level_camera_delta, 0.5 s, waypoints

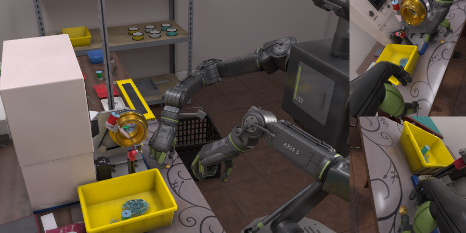R -29 794 1011, 0 100 2, -42 2 -91, 21, tips 17 22 107, 17 72 108, 6 44 75, -10 40 66, -21 39 60. L 103 669 795, 1 100 0, 96 0 -27, 42, tips 15 -19 125, 24 -76 126, 6 -76 126, -10 -40 66, -21 -39 60. Camera 811, 0 52 86, 100 0 0

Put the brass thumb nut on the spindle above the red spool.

R499524502500500500501t500500500i500500500m500499499l500500500 L500500500500500500499t500500500i500500500m500500500r500500499l500500500
